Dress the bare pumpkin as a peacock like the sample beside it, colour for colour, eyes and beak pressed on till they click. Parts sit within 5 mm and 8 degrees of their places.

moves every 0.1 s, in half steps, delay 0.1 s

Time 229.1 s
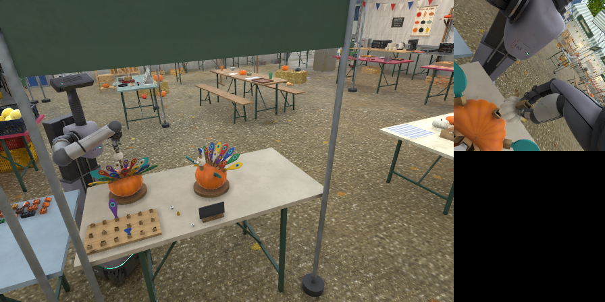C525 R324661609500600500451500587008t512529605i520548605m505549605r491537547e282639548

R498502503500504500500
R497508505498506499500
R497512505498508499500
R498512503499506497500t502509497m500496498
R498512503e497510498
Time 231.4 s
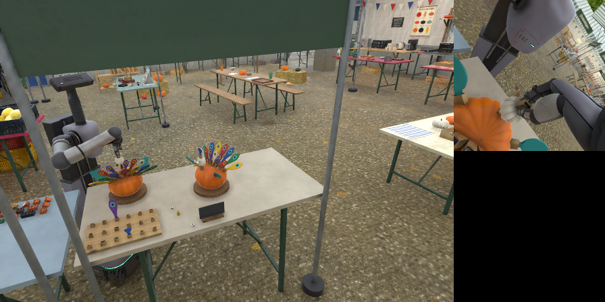C525 R323669610502600500455501589010t512527605i520549605m506550605r491537547e280643546

Rt500497500i500504500m500504500
Rt500494500i500507500m500506500r500499501
R500496504t500491500i500510500m500509500r500499504
R500492504r500499504
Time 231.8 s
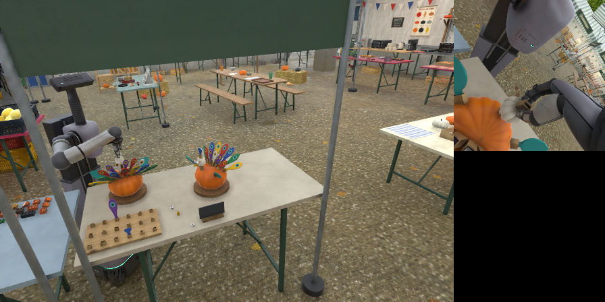C525 R323669610502600500455501589023t512521605i520556605m506557605r491536548e280643546

R501484503i500505500r500499505
R501474503499502502500t501499500r500499504
R504454500498508503500r500499504
R507440500496514507500m499500500
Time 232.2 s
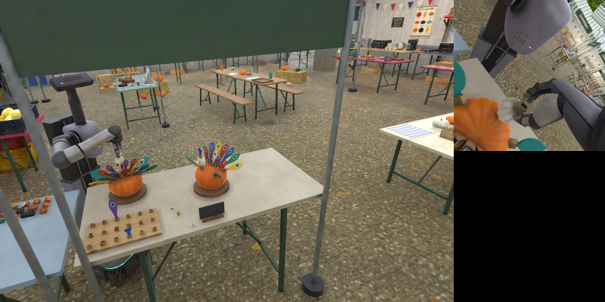C525 R324665610501600499456501590031t513518605i520561605m506561605r491534554e281641546

R515444498495524511500
R524460496495534516500
R532478490493546522500e509488508
R539486487491554525500e509490508
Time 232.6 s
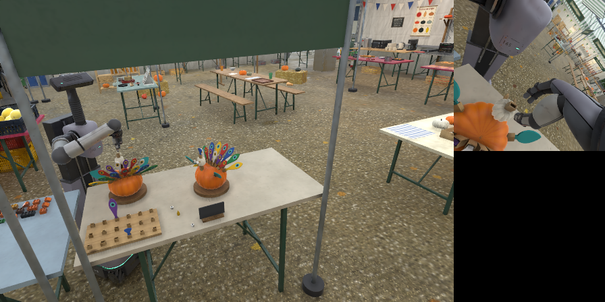C525 R326658609494600497470501595031t513518605i520561605m505561605r491534555e282637548

R542490482489562529500e511490509
R545490481488566530500
R545490477488568530500
R545490474489568529500
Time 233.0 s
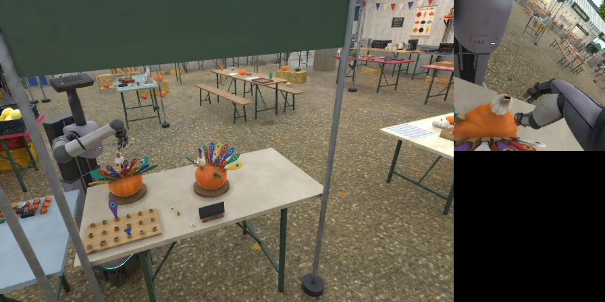C525 R334656605472596498511506599031t513518605i520561605m505561605r491534555e284634549

R545490470487568527500
R546492465487568527500
R545492460486570526500
R543492454485570524500e498484503
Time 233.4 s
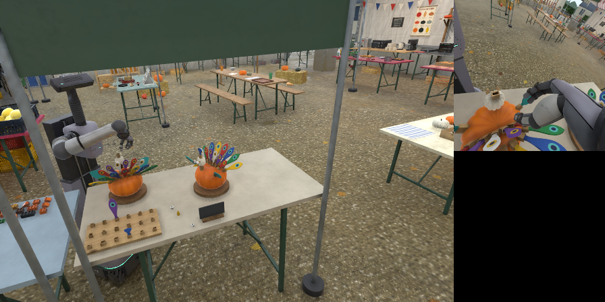C525 R341654599458591504544516588031t513518605i520561605m505561605r491534555e284631550

R541492446484570521500e496486502
R540494440483570520500e496486502
R538498432484572518500
R538502425483572515500
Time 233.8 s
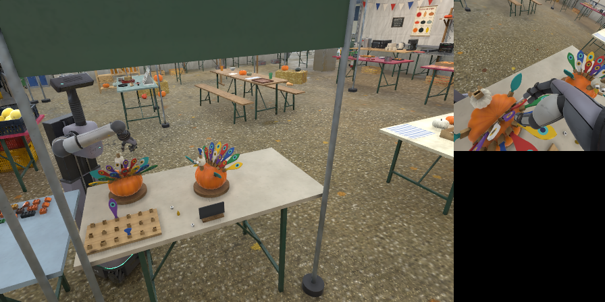C525 R348653588450585517576533556031t513518605i520561605m505561605r491534555e284628551

R536508416483572513500
R534514408482572510500
R531520402481572507500
R529524395479574503500e485502490
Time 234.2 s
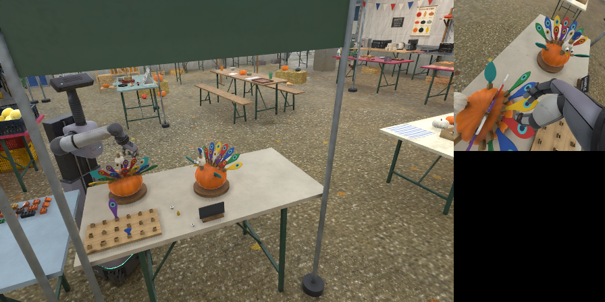C525 R355655573455584530589543515031t513518605i520561605m505561605r491534555e282625551

R527532387479574499500
R524542380479572496500
R521552374479570492500
R516562373479568489500
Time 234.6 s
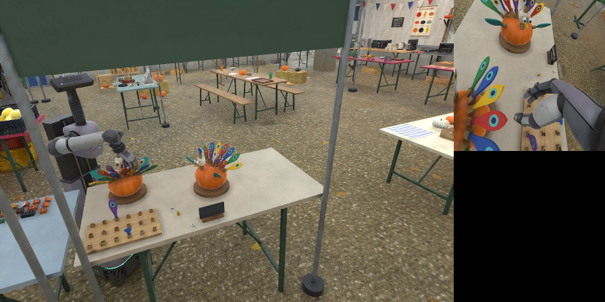C525 R360663552471588537587541471031t513518605i520561605m505561605r491534555e279627549

R512570373478564486500
R511576374477562483500e480530483
R508580375478558482500e485536483
R506582378480556480500
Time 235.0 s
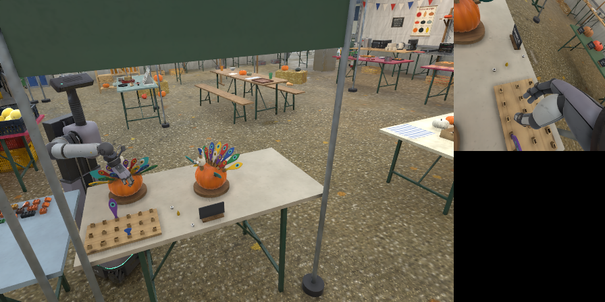C525 R363674532490594533574530439031t513518605i520561605m505561605r491534555e276629546

R505584380479554477500
R504586384479552477500
R504588389479548477500
R504588396480544480500
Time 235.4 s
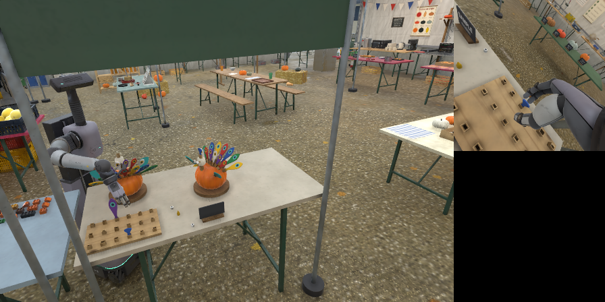C525 R364689510511597522552513416031t513518605i520561605m505561605r491534555e275635544

R502588418484534485500
R502582444489524488500
R502568471493514493500e519546507
R500550488e513534506
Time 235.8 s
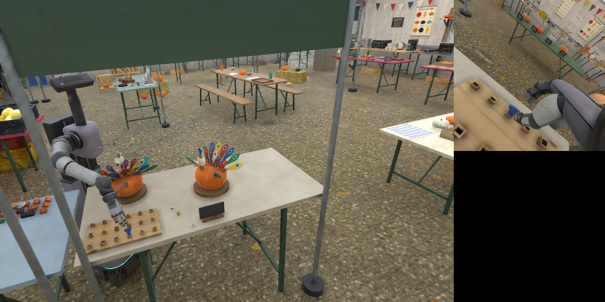C525 R365706495523597510535501406031t513518605i520561605m505561605r491534555e280645546

R499528497
R499510502
hold
hold
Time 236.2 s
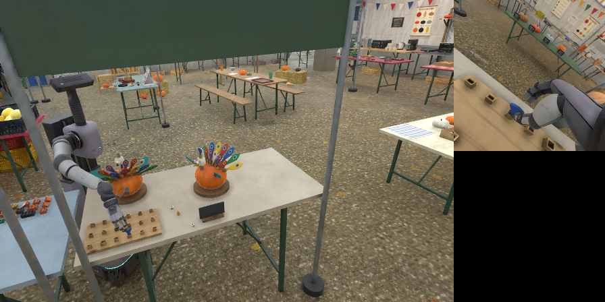C525 R365709495524597509534500406031t513518605i520561605m505561605r491534555e281647546

R501510506501500498500t500505500i500496500m500496500
R504522505t500506500i500495500
R504530505t500506500i500495500m500495500
R502528504t500505500i500495500m500495500
R500518504t500504500i500495500m500495500
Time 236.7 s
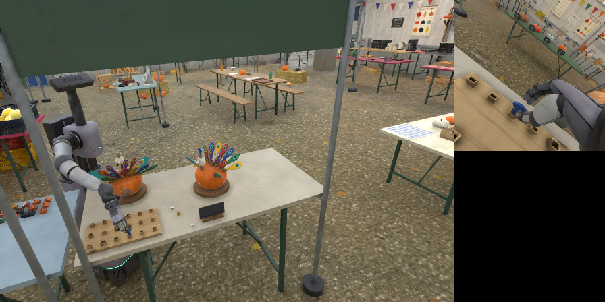C525 R366713495524597509534500406020t513524605i520556605m505556605r491534555e283650547

Rt500505500i500495500m500495500
R499500502t500505500i500495500m500495500
Rt500505500i500495500m500495500
Rt499505500i500495500m500495500
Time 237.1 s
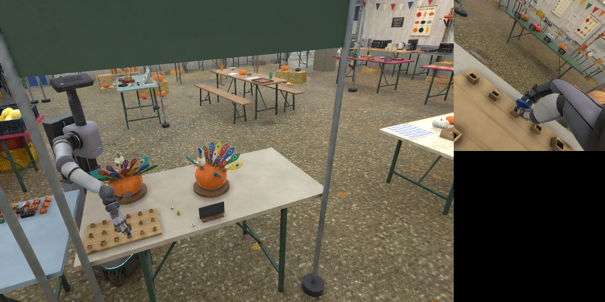C525 R366715495524597509534500406010t513529605i520550605m505550605r491534555e283650547

Rt499505500i500495500m500495500
Rt500503500i500494500m500495500
Rt501509497i499496498m500497498
Rt503522490i497491495m500492495r500500498
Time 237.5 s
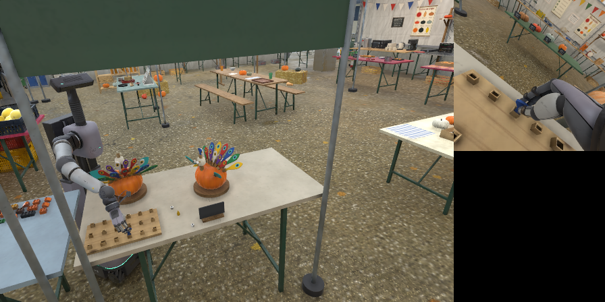C525 R366715495524597509534500406002t512531606i521546606m505546606r491534555e283650547

Rt505533481i496487492m499487491
Rt505533480i496484492m498485490r500500498
Rt504532481i495483492m498483490r500500498
Rr500500498
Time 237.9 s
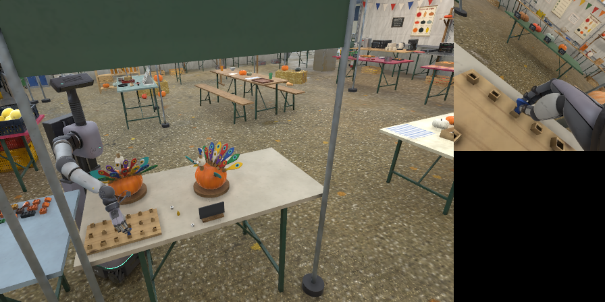C525 R366715495524597509534500406000t513535604i520546605m506546605r491534553e283650547

R498496503r500500498
R498482503t505532481i494484492r500500498
R498464503
R500436507500498500500r500501498
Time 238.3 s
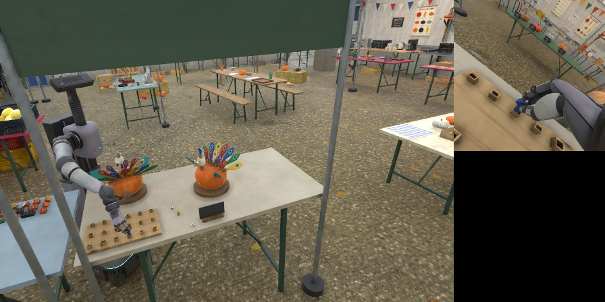C525 R366714495524597509534500406000t512534604i520545605m505546605r491534550e282649547

R499412516501492503500
R499392539504480509500e473450487
R502384565506466516500i498482491r500501498
R503386592509452523500
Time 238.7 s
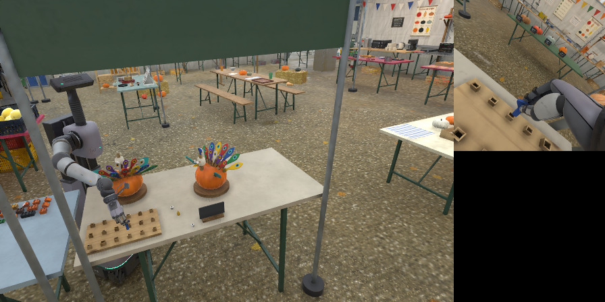C525 R366702497522597511538502407000t512534604i518546605m505546605r491535549e280643546

R504392609511442528500
R502398620511436528500
R500402623511432528500
R496404625512430526500e514466516
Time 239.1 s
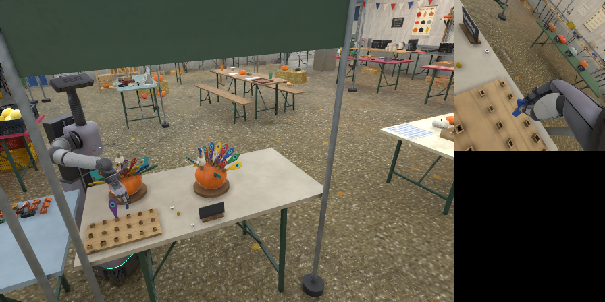C525 R366683515503598520563514424000t512534604i518546605m505546605r491536547e277634546

R493408623513428525500
R488412620512428522500
R485416618512426519500
R481420616512426515500
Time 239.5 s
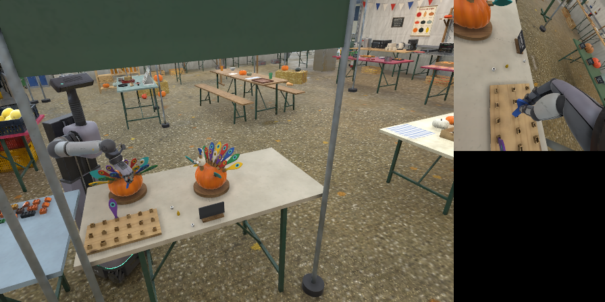C525 R364665538477595522588530462000t512534604i518546605m505546605r491536547e281626550

R477426611513424513500
R473432606512424510500e520484520
R471438602514424509500
R469444598513426506500
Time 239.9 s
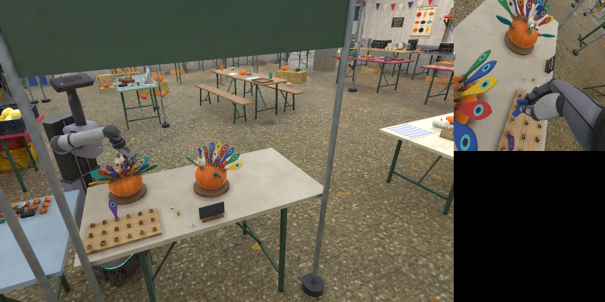C525 R359653557461591514592538507000t512534604i518546605m505546605r491536547e284622553

R463450595514426504500
R461456591514426504500
R459462588515424502500
R457468584516424501500e512502507
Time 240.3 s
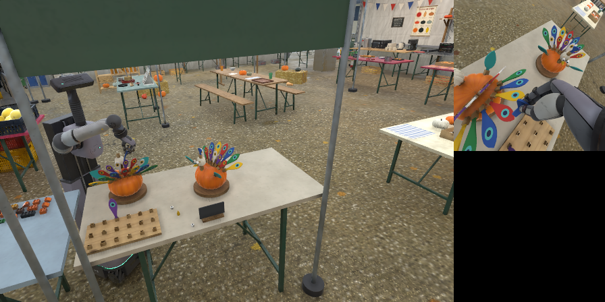C525 R354645570456590504581538544000t512534604i518546605m505546605r491536547e285620555

R454474580517426499500e511508502
R452478576518428497500
R450482572521428497500
R447488568521426497500
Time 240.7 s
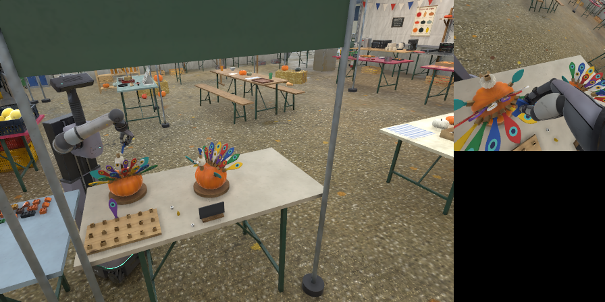C525 R346640584457590492553532579000t512534604i518546605m505546605r491536547e287621556

R446492567524428496500e502500501
R445494565524428496500
R446496563525428497500t505531482
R445500560525428497500
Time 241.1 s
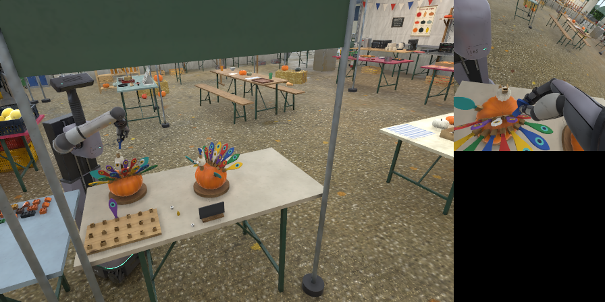C525 R336639596466593487508517598000t512534604i518546605m505546605r491536547e288622556

R445504557525430497500
R449512551524438496500
R455522545521446497500
R465538532517458496500e509532494
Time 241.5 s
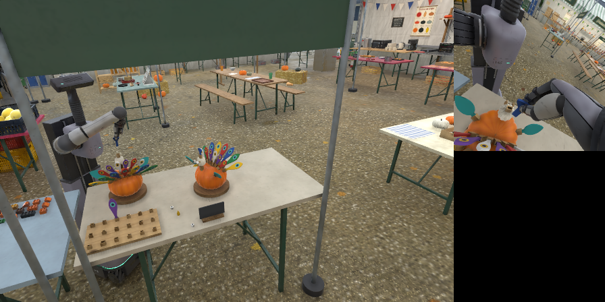C525 R327640606473596488468503595000t512534604i518546605m505546605r491536547e289625556

R475550524513470499500e506538490
R486548515507484500500
R495538508
R497526505500498500500
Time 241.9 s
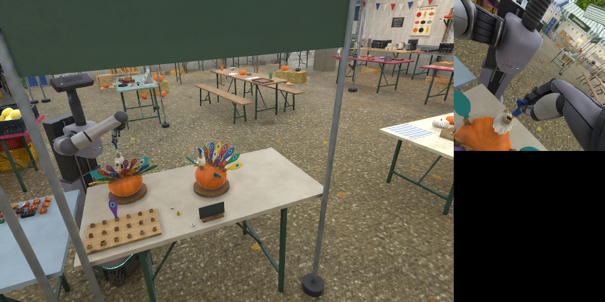C525 R323648609476597490452497588000t512534604i518546605m505546605r491536547e290630555

R500516504
hold
R501504503
hold
